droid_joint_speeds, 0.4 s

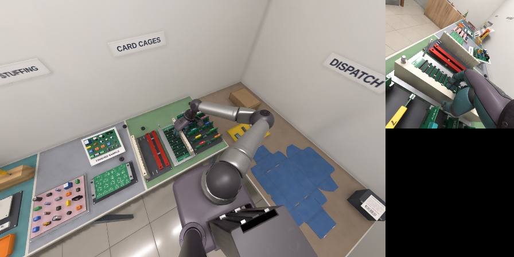R joints 60 94 78 101 -60 61 -70, 459 43 69, 0 2 -100, -15 99 2, 33, tips 15 23 124, 24 70 125, 6 70 125, -10 41 64, -21 39 58. Torso joints 807. Base. Camera 9 128 824, 52 -19 -84, -34 -94 0

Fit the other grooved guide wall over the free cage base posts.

[-0.10, -0.16, 0.11, 0.12, 0.08, -0.04, 0.23, 0.66, 0.000, 0.000, 0.000, 0.000, 0.000, 0.000, 0.000, 0.000, 0.000, 0.000, -0.001, 0.003, 0.000, 0.000, 0.000, 0.000, 0.000, 0.000, 0.000]
